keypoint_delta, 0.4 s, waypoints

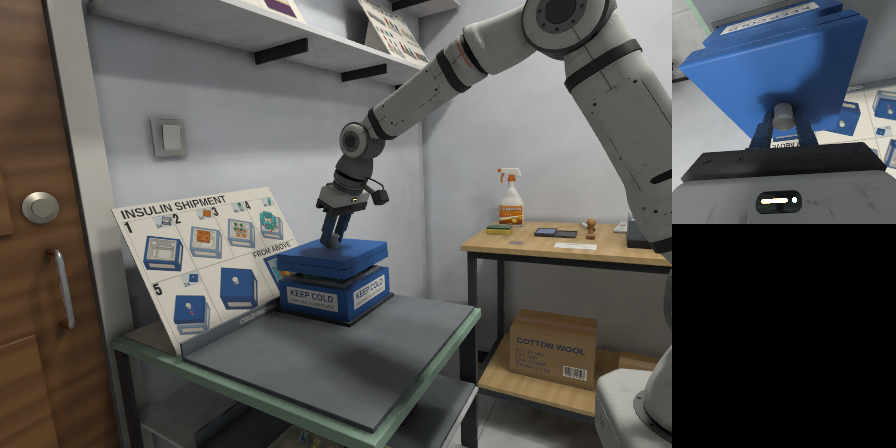R -21 173 854, -33 90 29, -67 0 -75, 31. Camera 333, -1 17 99, 100 7 0

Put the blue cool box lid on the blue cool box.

R499515499480500477521500523
